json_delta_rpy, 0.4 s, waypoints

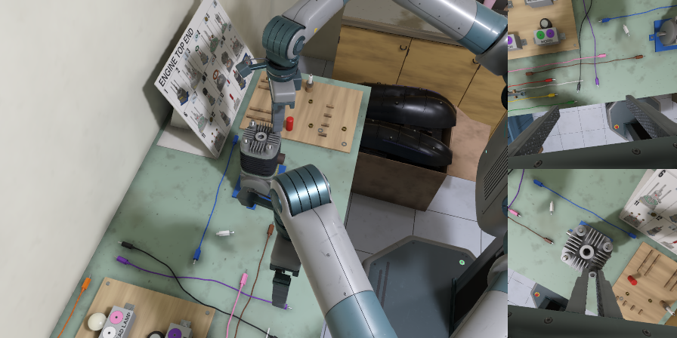R 626 -4 1050, 1 1 -100, 39 -92 0, 15. L 504 376 1101, 0 0 -100, 1 -100 0, 128. Base. Camera 466 737 1924, 16 -55 -82, -96 -29 0

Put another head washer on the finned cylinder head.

{"right": {"position": {"x": 0.3, "y": -0.6, "z": -11.4}, "rotation": {"roll": -0.1, "pitch": 0.1, "yaw": 0.0}, "grip": 0.10}, "left": {"position": {"x": 0.5, "y": -0.2, "z": -0.1}}}
